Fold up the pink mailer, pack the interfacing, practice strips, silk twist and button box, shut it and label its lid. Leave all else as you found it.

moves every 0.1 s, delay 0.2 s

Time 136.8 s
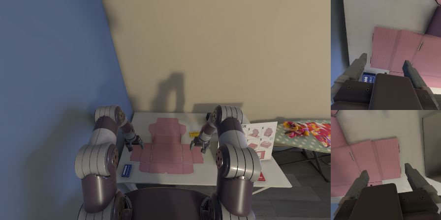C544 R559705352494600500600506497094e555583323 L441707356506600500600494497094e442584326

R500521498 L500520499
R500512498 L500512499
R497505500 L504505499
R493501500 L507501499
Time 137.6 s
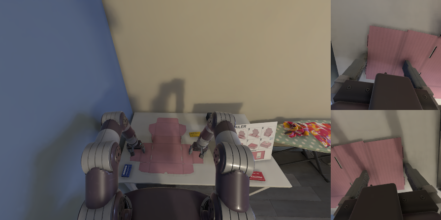C544 R557718352494600500600506496094e556596327 L443719356506600500600494497094e441596330

hold
R496497499 L505496499
R496492498 L505492499
R495487498 L506488499
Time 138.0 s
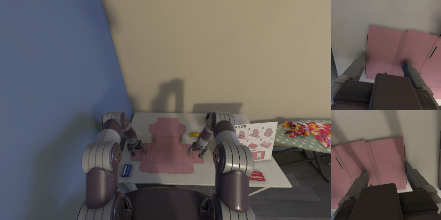C544 R557718352495600500600505496094e556596327 L443719356505600500600495496094e443596330

R493484498 L507484499500500498500
R489480499 L511480498
R486477499 L514478498
R483479499 L517480498
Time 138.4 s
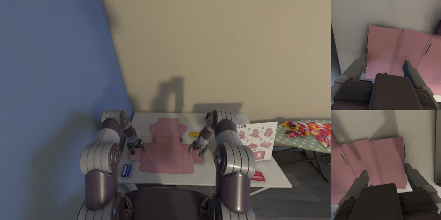C544 R556713352495600500600505496094e555591326 L444713356505600500600495496094e443592328

R483484500 L518484498
R487491500 L513491499
R494498499 L506498499
R501504499 L498504499
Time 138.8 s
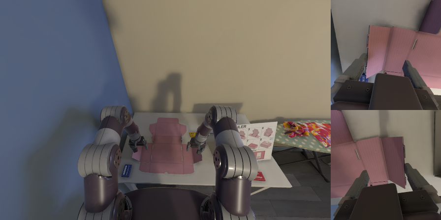C544 R551704352495600500600505496094e551584324 L449705356505600500600495496094e447585326

R507507499 L493507499
R513511499 L487511500
R516511499 L484511500
R513498499 L487499499
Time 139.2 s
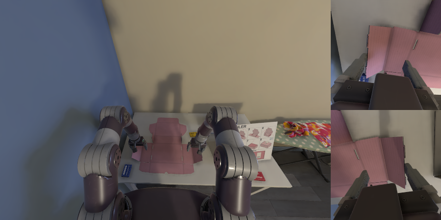C544 R553706352494600500600506496094e552584324 L447707356506600500600494496094e446585326

R507486496501500500460 L493485496500500500460
R501486482501500499460 L499486482500500501460
R496494466500500498460 L503495466500500502460
R493499454499500498460 L505500454500500502460
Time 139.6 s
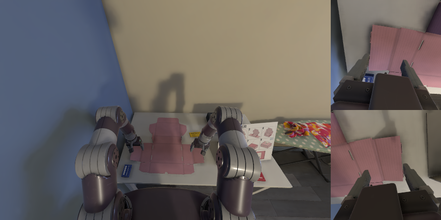C544 R557705350493600501600507496070e556584322 L443705354507600500600493496068e442585325

R492503449499500497460 L505503449500500502460
R493513454500500497483 L504513454500500502485
R494524464500500498500 L503524464500500503500
R497528479499500498500 L502528479
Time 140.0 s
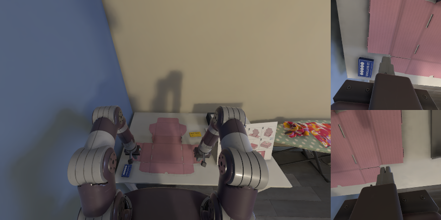C544 R554705332497600500600503496000e554579318 L445706336504600500600496496000e444580320

R499525491499500498500 L501525492500500502500
R500518498 L500517499
R500510499 L500510500
R500504499 L500505499
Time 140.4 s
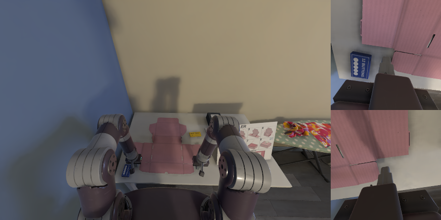C544 R553716325499600500600500496000e551589315 L445717329500600500600500496000e446589319

R500502498 L500502499
R500502499 L500502499
R500502500
hold
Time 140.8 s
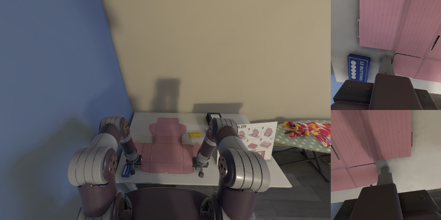C544 R553719325500600500600500496000e551592316 L445719329500600500600500496000e446592319

hold
R496500499 L503501499
R493500498 L507500499
R490501499 L510500499
R500501500500500500510 L499499500500500500500
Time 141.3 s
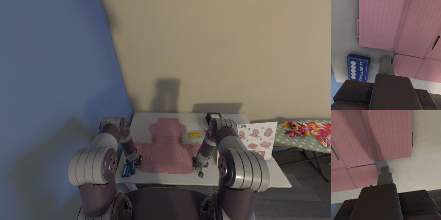C544 R553719325500600500600500496000e551592316 L446719329500600500600500496000e446593319

R500499499500500500505 L498500500
hold
hold
hold
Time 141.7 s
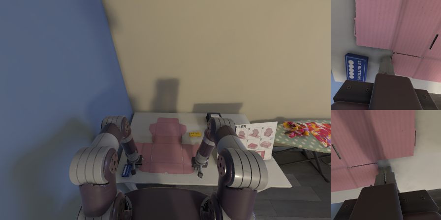C544 R552719325500600499600500496000e550592316 L446719329500600500600500496000e447592320

R498499500 L501499500
R495499501501500500500 L503499500
R493500500 L506499499
R493499500 L506499499
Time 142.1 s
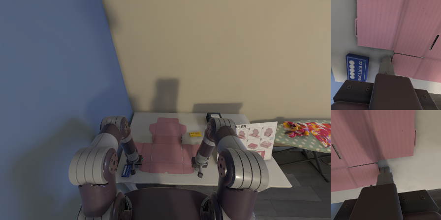C544 R552719325500600500600500496000e550592316 L446719329500600500600500496000e447592319

R495496499 L504500499
R495493499
R494488500
R493484500
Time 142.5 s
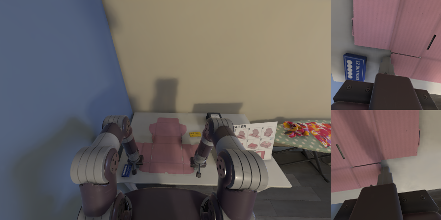C544 R550719325501600501600499496000e548592316 L448719329499600501600501496000e448592320

R489481500
R486479500
R481478500
R476480501
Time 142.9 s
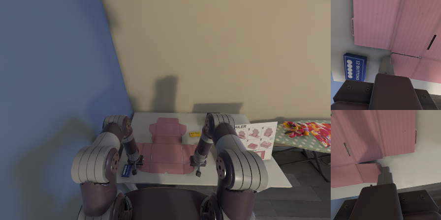C544 R548713325501600501600499496000e546586317 L448719329499600501600502496000e448592321

R469488501
R464498501
R463502503
R466505502
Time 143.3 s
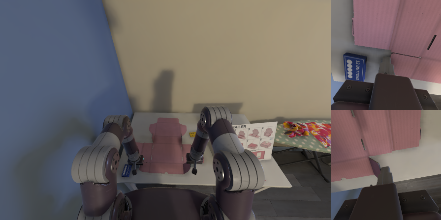C544 R540705325501600500600499496000e539578317 L448719329499600501600501496000e449592321

R469511502
R472517501
R478522501
R484523501
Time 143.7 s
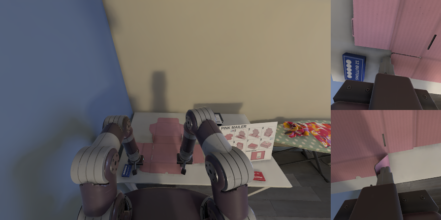C544 R525708326501600500600499496000e527581317 L448719328499600500600501496000e449592320

R492516501
R497508500 L502499500
L503496500
L505492500
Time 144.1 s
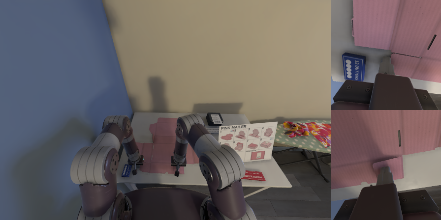C544 R518716326501600500600499496000e521590318 L449719328500600500600500496000e449592320

L506488500
L507485500
L509481500
L513479499
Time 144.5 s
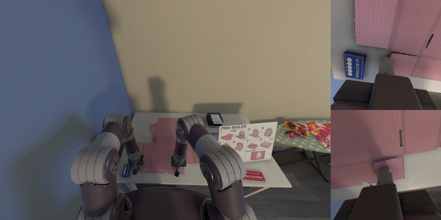C544 R518716326500600500600500496000e521590317 L449717328499600500600501496000e450590320

L518478499
L524480499
L531487499
L536495499
